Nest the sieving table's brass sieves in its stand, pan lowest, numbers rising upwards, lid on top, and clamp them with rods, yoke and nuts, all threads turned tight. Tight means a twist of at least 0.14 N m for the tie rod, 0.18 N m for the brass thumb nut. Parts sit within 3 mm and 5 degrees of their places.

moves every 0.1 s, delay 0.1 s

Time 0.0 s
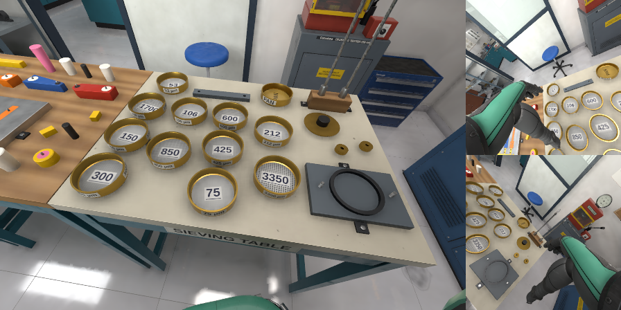C551 R590508304501600500482500598096t515488623i521606624m504606625r487607622l472604602e631526245 L477507341499600500519500402096t515512623i521394624m504394625r487393622l472396602e421500274

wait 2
Ri501500500r500489501l500498501
Ri502500500m501500500r500458494l502476507
Rm502500500r502437467l506446496
Rm502500500r503451448l507440468
Ri501500500l505463455
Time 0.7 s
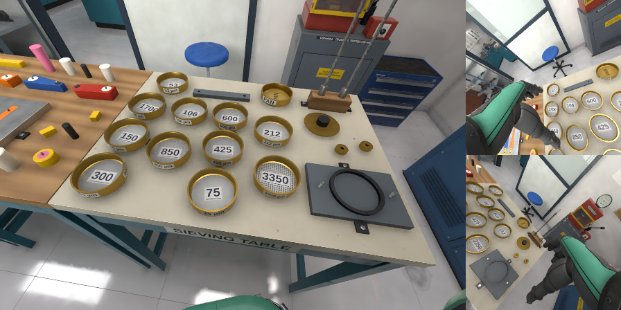C551 R590508304501600500482500598096t515488623i523605624m505606625r488560612l474575609e631526245 L478507341499600500519500402096t515512623i521394624m504394625r487393622l472396602e421500274

Rl501490466
Rl500501485
Rr500500498l501500496
Rr500501496l500501497
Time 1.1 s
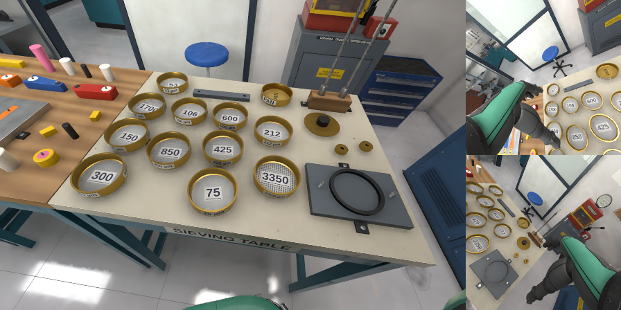C551 R590508304501600500482500598096t515488623i524605624m506606625r490539570l478538563e631526245 L478507341499600500519500402096t515512623i521394624m504394625r487393622l472396602e421500274

Rr500500498l500500499 Li501500500r500511501l500502501
Rr500500498l500501499 Li502500500m501500500r500542494l502524507
Li502500500m502500500r502563467l506554496
Lr503549448l507560468
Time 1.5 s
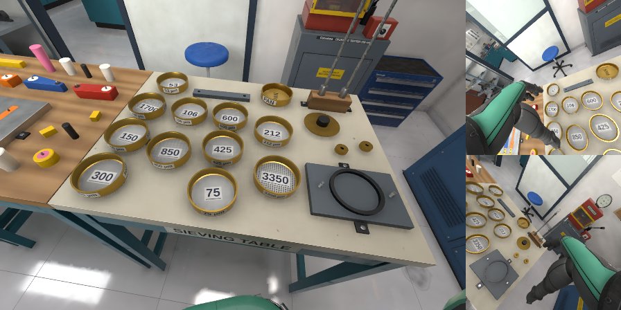C551 R590508304501600500482500598096t515488623i524605624m506606625r490540568l479539560e631526245 L478507341499600500519500402096t515512623i522395624m504394625r487412622l472403606e421500274

Rr500501499 Ll505537455
Ll501510466
hold
Lr500500498l500498495
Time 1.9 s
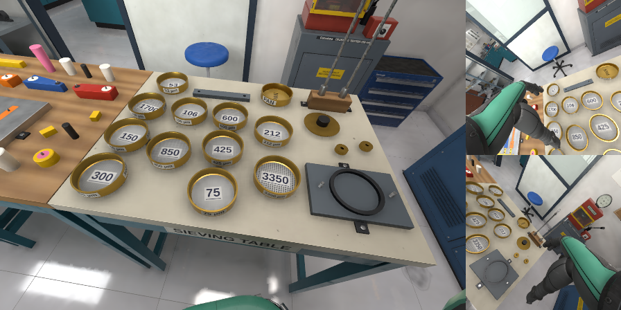C551 R590508304501600500482500598096t515488623i524605624m506606625r490540566l479539560e631526245 L477507341499600500519500402096t515512623i523394624m506394625r490460571l479462564e421500274

Lr500499496l501499497 B502499495
B507495481
Lr500500498l500500499 B513490463
Lr500500499 B519485448
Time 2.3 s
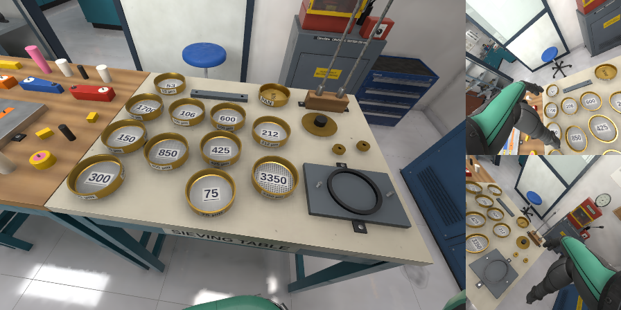C550 R590508304501600501482499598096t515488623i524605624m506606625r490540566l479539560e633526245 L477506341500600501519501402096t515512623i523394624m506394625r490460567l479461560e424500277

R504502503 L504501503 B523482439
B524481435
B522483438
B518486447
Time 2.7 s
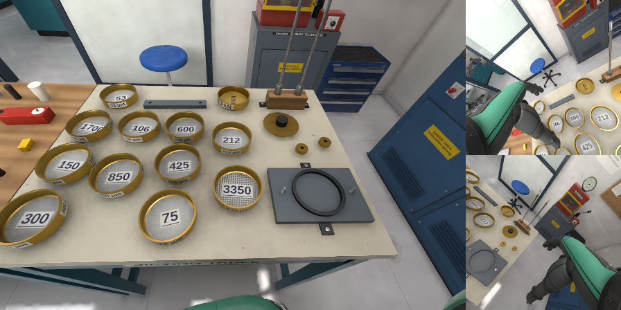C551 R590508304501600500482500598096t515488623i524605624m506606625r490540566l479539560e631526245 L478507341499600500518500402096t515512623i523394624m506394625r490460566l479461560e421500274

B513490461
B507494479
hold
hold
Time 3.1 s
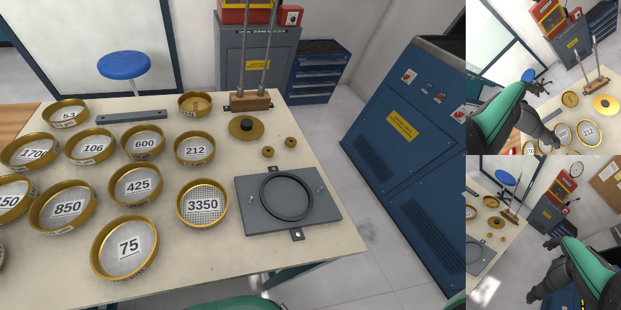C551 R590508304500600500482500598096t515488623i524605624m506606625r490540566l479539560e630526245 L478507341499600500518500402096t515512623i523394624m506394625r490460566l479461560e421500274

hold
hold
hold
hold
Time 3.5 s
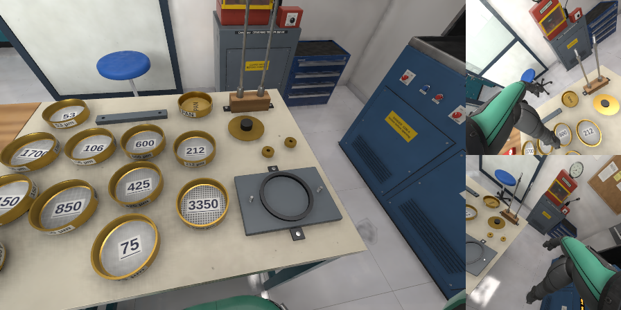C551 R590508304501600500482500598096t515488623i524605624m506606625r490540566l479539560e631526245 L477507341499600500519500402096t515512623i523394624m506394625r490460566l479461560e421500274

hold
R500500500
R501501502
R502502504500499501500
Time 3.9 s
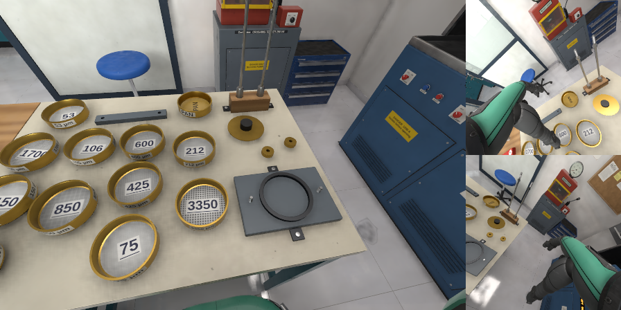C551 R590508304501600500482500598096t515488623i524605624m506606625r490540566l479539560e631526245 L477507341499600500519500402096t515512623i523394624m506394625r490460566l479461560e421500274

R502503505
R502505505499499501500e501503501
R503505506499498501500e501504502
R503506508500498501500e501504502
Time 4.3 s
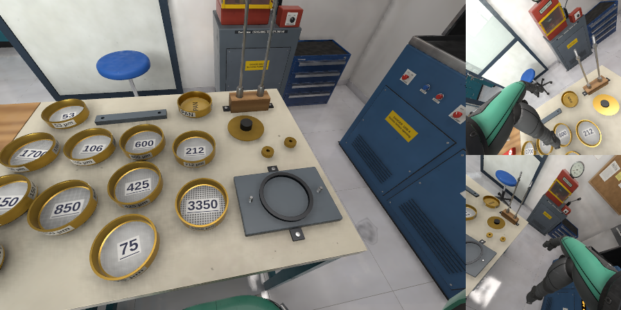C551 R591510306499600500481500598096t515488623i524605624m506606625r490540566l479539560e631527245 L478506341499600500519500402096t515512623i523394624m506394625r490460566l479461560e421500274

R503507509500498501500e501505501
R503508510500498502500e501505502
R503509511500497502500e500507502 Le500501501
R503511512500497502500e500507503 Le500500501
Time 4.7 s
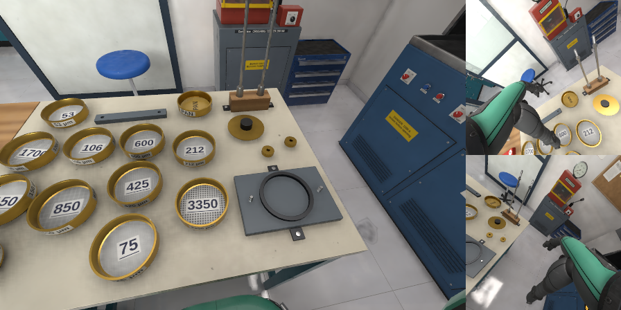C551 R592512310497600499477500597096t515488623i524605624m506606625r490540566l479539560e631529245 L478506341499600500519500402096t515512623i523394624m506394625r490460566l479461560e421500274

R502512513500497502500e499506502
R501512514500496502500e499507504 Le500501501
R500514515499496502500e499508506 Le499501501
R499514516500496502500e498508505
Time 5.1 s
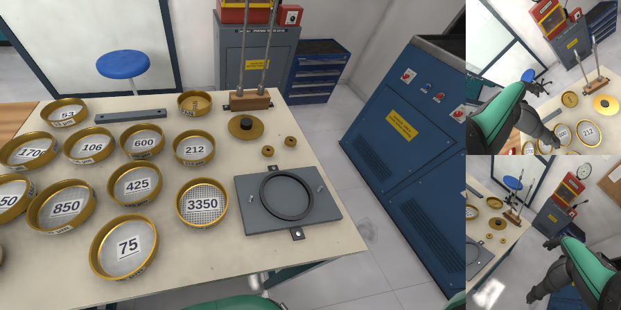C551 R593517315494600498472500596096t515488623i524605624m506606625r490540566l479539560e631531246 L478506341499600500518500402096t515512623i523394624m506394625r490460566l479461560e421500274

R498515516500495501500e498508506
R496516516500494501500e498509507
R495516517500494501500e497509510
R493515518501494501500e497507509
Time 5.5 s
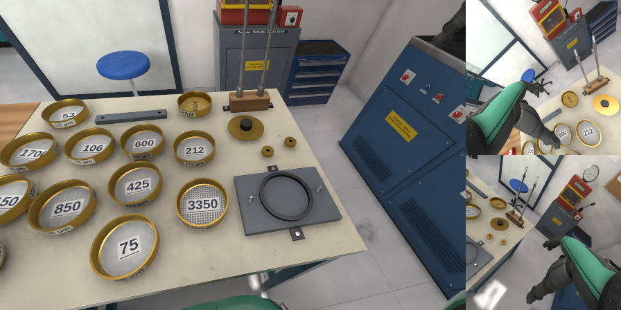C551 R591524323492600497464500593096t515488623i524605624m506606625r490540566l479539560e630535250 L478506341499600500519500402096t515512623i523394624m506394625r490460566l479461560e421501275

R492516517501494501500e497507509
R491515516501494500500e497507509
R490515516501494500500e496506511
R489514516501494500500e496504511
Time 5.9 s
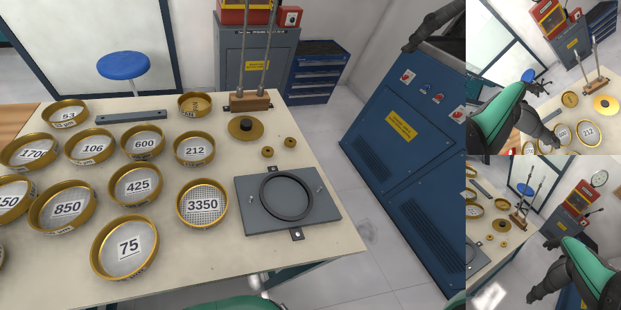C551 R587531331491600497455499589096t515488623i524605624m506606625r490540566l479539560e628538255 L478507341499600500519500402096t515512623i523394624m506394625r490460566l479461560e421500275

R488514516501494499500e496503511
R488513515501494499500e496504511
R488511514501494499500e496502511
R488511513501494498500e496501511
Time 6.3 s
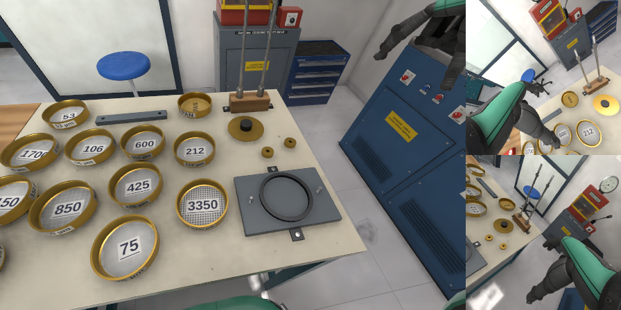C550 R583536337492600497447498585096t515488623i524605624m506606625r490540566l479539560e627539258 L477507341499600500519500402096t515512623i523394624m506394625r490460566l479461560e421501275

R488509512501495498500e496500510
R489509510501495498500e497499508
R491508509501495498500e497498508
R492507508501496498500e498499506
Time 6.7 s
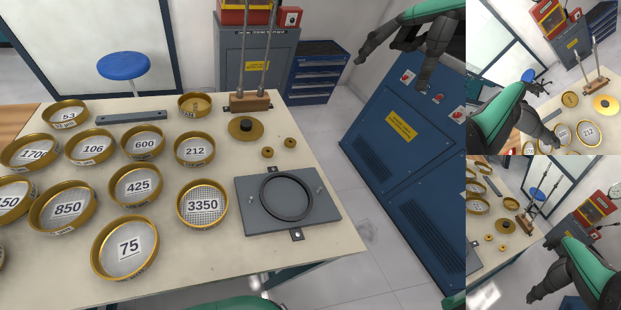C551 R577541342496600498440499580096t515488623i524605624m506606625r490540566l479539560e625539262 L478507341499600500519500402096t515512623i523394624m506394625r490460566l479461560e421501275

R493505507501497498500e498498505
R494505506501497498500e498497505
R495503505501498499500e499497503
R496503503501499499500
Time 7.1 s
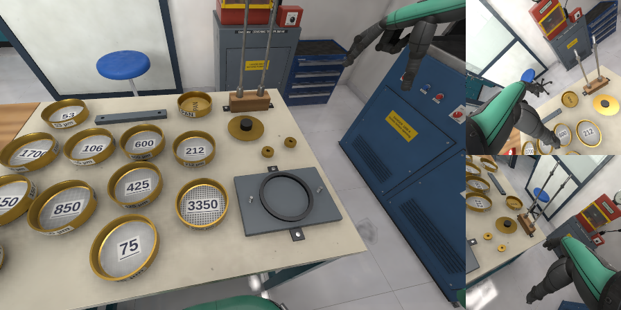C551 R574543346499600499436500576096t515488623i524605624m506606625r490540566l479539560e624538266 L478506341499600500518500402096t515512623i523394624m506394625r490460566l479461560e421501275

R498501502501499499500
R499501501
hold
hold
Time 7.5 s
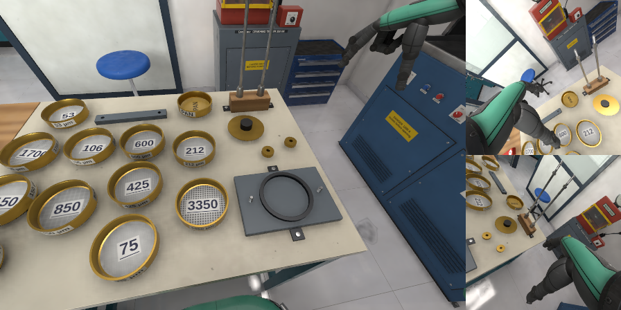C551 R573544347500600500435500576096t515488623i524605624m506606625r490540566l479539560e624538266 L478506341499600500519500402096t515512623i523394624m506394625r490460566l479461560e421500274

hold
hold
R500499500
hold
R499499499
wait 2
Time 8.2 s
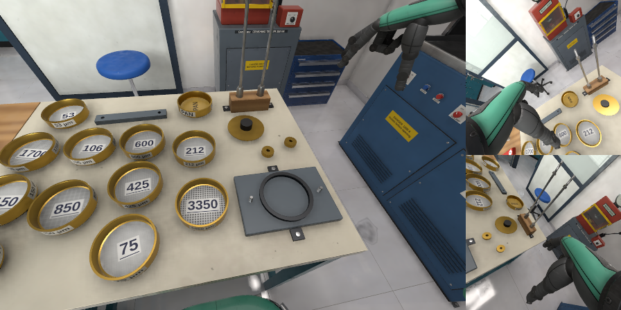C551 R573544346500600500435500576096t515488623i524605624m506606625r490540566l479539560e624538266 L478506341499600500519500402096t515512623i523394624m506394625r490460566l479461560e421500274

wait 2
L503501501500500498500e500497499
L507504503500500495500e499501500
L512507504500500491500e499504502
L517510506499500488500e499508503
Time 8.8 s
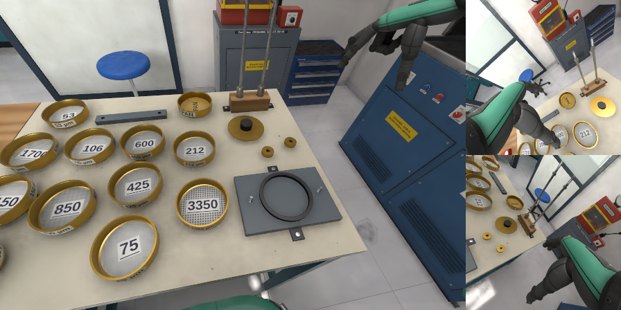C551 R573544346500600500435500576096t515488623i524605624m506606625r490540566l479539560e624538266 L480508342504600500519499402096t515512623i523394624m506394625r490460566l479461560e421500274

L522511508498500484500e500506503
L527514508497500481500e499511504
L531514508496499477500e498512504
L534514508494497473500e498516505
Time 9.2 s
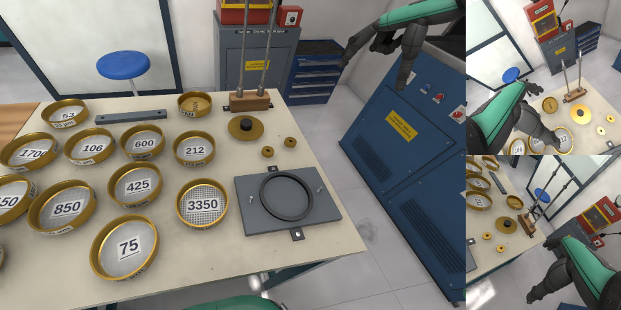C551 R573544346500600500435500576096t515488623i524605624m506606625r490540566l479539560e624538266 L493514346533594496517490402096t515512623i523394624m506394625r490460566l479461560e421505276

L537511508493495469500e498516505
L539510508490494465500e497519505
L539506508487493462500e497519504
L537502509484491459500e498522505
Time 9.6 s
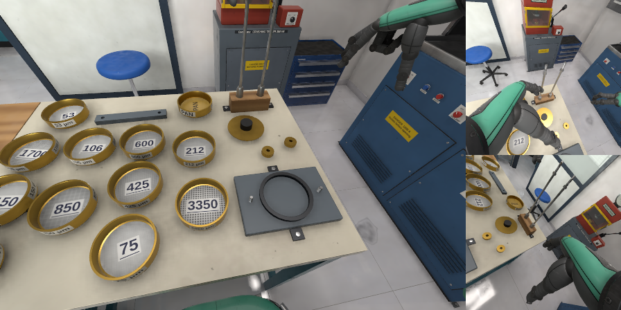C551 R573544346500600500435500576096t515488623i524605624m506606625r490540566l479539560e624538266 L508517349569572490516472405096t515512623i523394624m506394625r490460566l479461560e421510278

L534497510480488457500e498523504
L527495514476487454500e498526504
L519491519473485452500e498526503
L509491525469484451500e498527502
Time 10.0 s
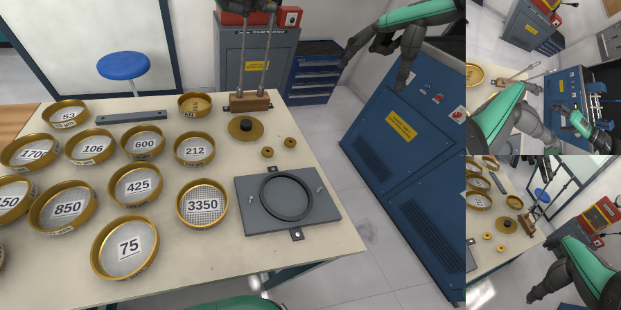C551 R573544347500600500435500576096t515488623i524605624m506606625r490540566l479539560e624538266 L524513355600504495499435424096t515512623i523394624m506394625r490460566l479461560e420523280

L499493530466483449500e498528501
L487498537464481448500e499529500
L476505541463481447500e500529499
L466514543463480447500
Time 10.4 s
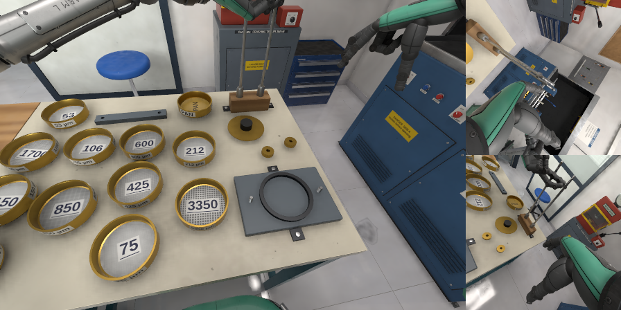C551 R573544346500600500435500576096t515488623i524605624m506606625r490540566l479539560e624538266 L521509369580447528463420454096t515512623i523394624m506394625r490460566l479461560e420531281

L459523544464479447500
L455529543466478448500
L452536542468475451500i502499500
L445543545470471457500i506500500
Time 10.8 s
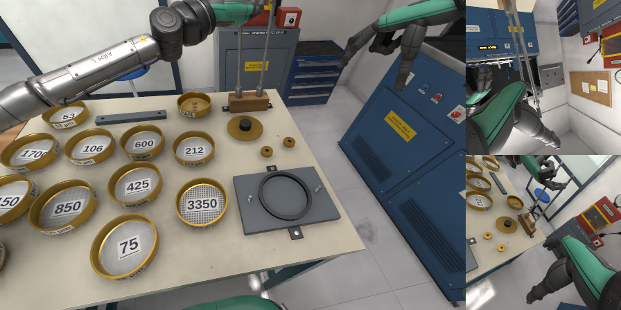C550 R573544347500600501435499576096t515488623i524605624m506606625r490540566l479539560e623539268 L503519388507440580415454473096t515512623i518391623m506394625r490460566l479461560e422543283

L442547544472470465500e518514504
L494505509501502502500i504503501r499501502 B500500500
hold
Li503500500r499501502
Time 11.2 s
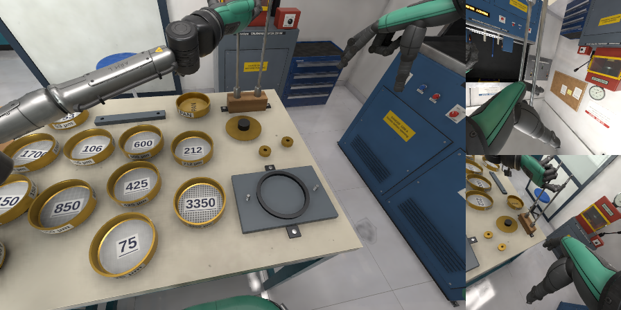C550 R573544347500600500435500576096t515488623i524605624m506606625r490540566l479539560e624538267 L502522389494448586411464472096t515512623i524397625m506394625r490459565l479461560e424543282

Lr500501502
Li501497499r500501502
Li500497499r500501503
Li500497499
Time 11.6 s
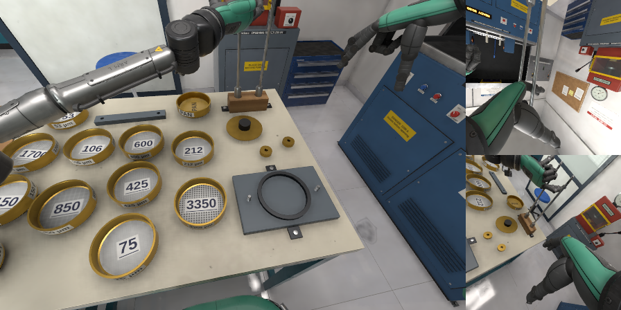C550 R573544347500600500435500576096t515488623i524605624m506606625r490540566l479539560e624538267 L503522388496448585411463473096t515512623i525395625m506394625r490460565l478461560e424543282

Li500497499
Li499499499
hold
Li499500500
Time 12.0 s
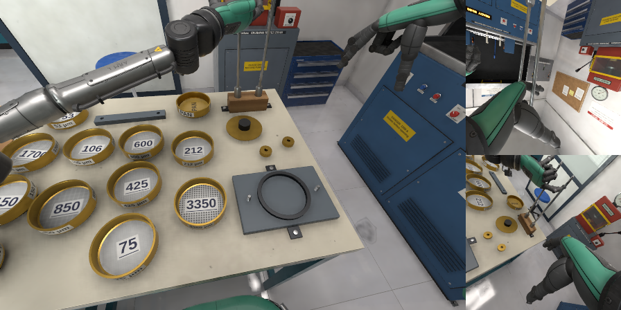C550 R573544347500600500435500576096t515488623i524605624m506606625r490540566l479539560e624538267 L503522388496447585411462473096t515512623i525394624m506394625r490460565l478461560e424543282

Lr500500503
Li499501501
hold
hold
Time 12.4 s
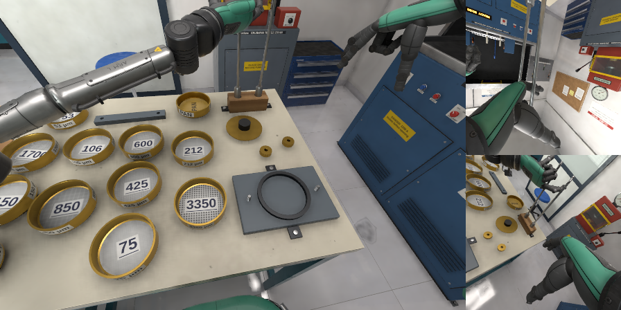C550 R573544347500600500435500576096t515488623i524605624m506606625r490540566l479539560e624538267 L503522388496447585411462473096t515512623i524393624m506394625r490460566l478461560e424543282

hold
hold
Li501500500
hold
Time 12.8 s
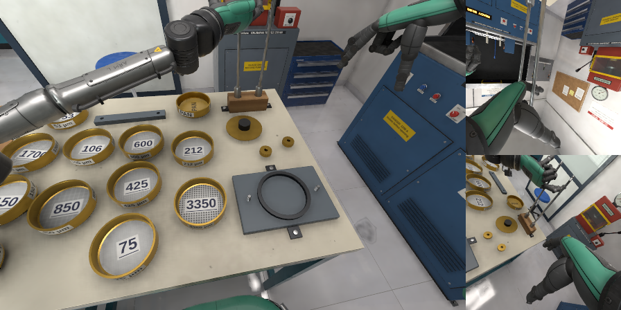C550 R573544347500600500435500576096t515488623i524605624m506606625r490540566l479539560e624538267 L503522388496447585411462473096t515512623i523394624m506394625r490460566l478461560e424543282

hold
L493503507
L493503504
L494503502r500499502
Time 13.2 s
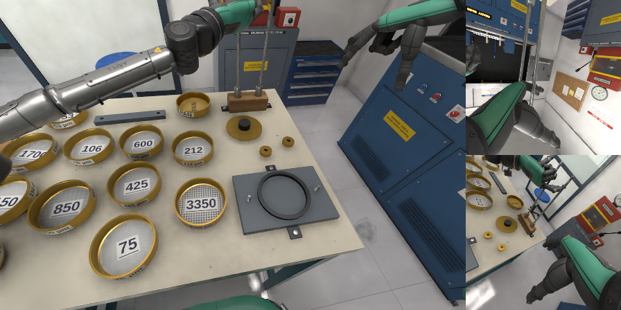C550 R573544347500600500435500576096t515488623i524605624m506606625r490540566l479539560e624538267 L502522388496447585411463473096t515512623i524395624m506394625r490460566l478461560e424543282

L494502499
L494501493
L494501487
L494500482
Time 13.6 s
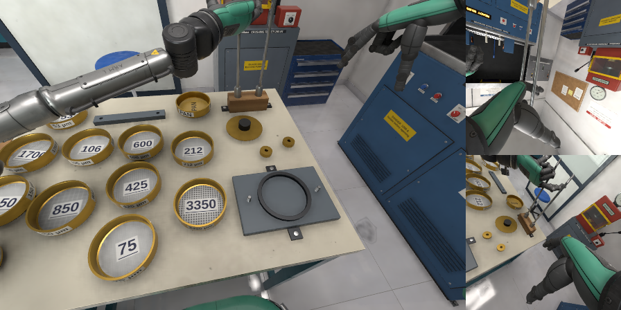C551 R573544346500600500435500576096t515488623i524605624m506606625r490540566l479539560e624538266 L502522385495448585412463472096t515512623i523394624m506394625r490460568l479461560e422543280

L494499481r500500499
L495498480r500500498
L496498480i501500500
L498498481
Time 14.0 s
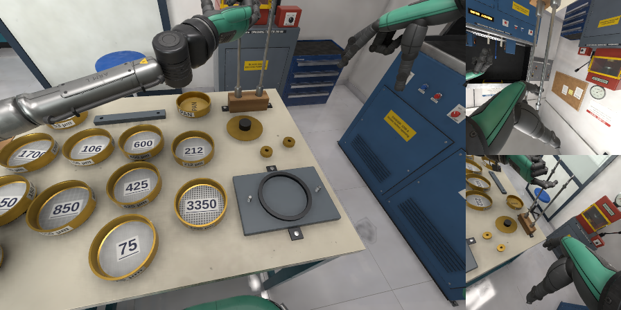C551 R573544346500600500435500576096t515488623i524605624m506606625r490540566l479539560e624538266 L500523377495447585412462472096t515512623i524395624m506394625r490459567l479461560e416542278

L498497480
L497496477
L497495473i500499500
L497494472e486492492
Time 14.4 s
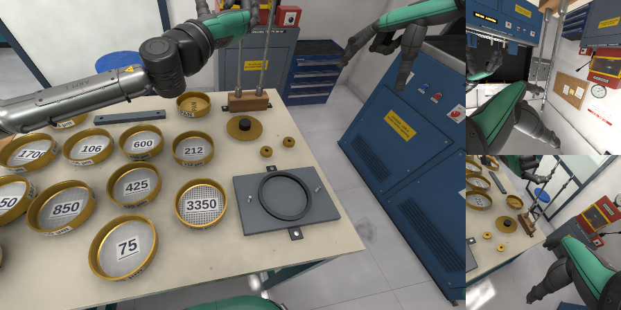C551 R573544346500600500435500576096t515488623i524605624m506606625r490540566l479539560e624538266 L499521368496447585412462472096t515512623i524395625m506394625r490460566l478461560e411542275

L497493473i499499500
L498494480
L499496487
L499498494
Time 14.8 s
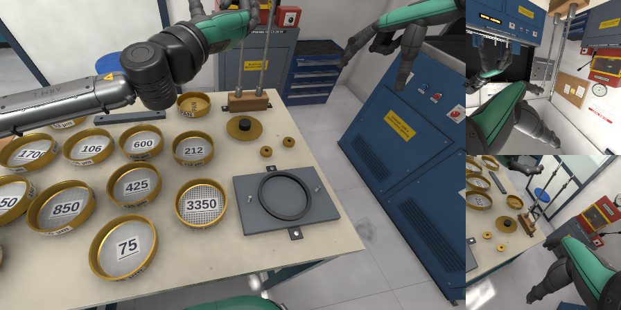C551 R573544347500600500435500576096t515488623i524605624m506606625r490540566l479539560e624538266 L498519358496447585412462472096t515512623i523395625m506394625r490460566l478461560e406539271

hold
L500500500
hold
hold
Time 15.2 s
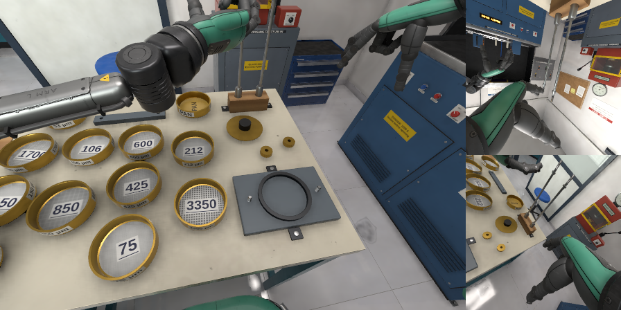C551 R573544346500600500435500576096t515488623i524605624m506606625r490540566l479539560e624538266 L498519357496447585412462472096t515512623i523396625m506394625r490460566l478461560e405539271

hold
hold
hold
hold
